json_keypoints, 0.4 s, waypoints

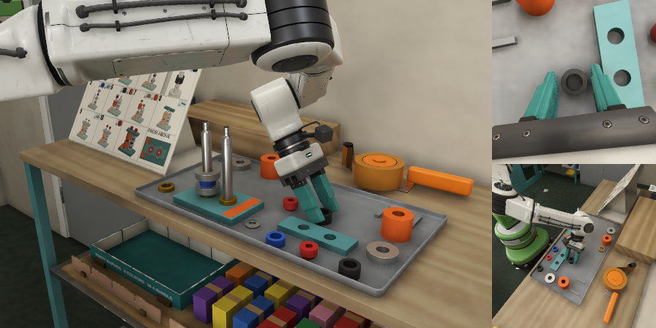R 866 -74 25, 10 -54 -84, -98 -18 0, 45. Camera 248 -585 432, 60 71 -37, 76 -64 0
{"arm": {"points": [853.9, -9.6, 125.9, 897.4, -67.9, 25.2, 834.0, -79.7, 25.3]}}

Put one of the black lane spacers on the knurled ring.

{"arm": {"points": [853.8, -9.4, 125.5, 886.0, -69.9, 24.8, 845.1, -77.5, 24.9]}}
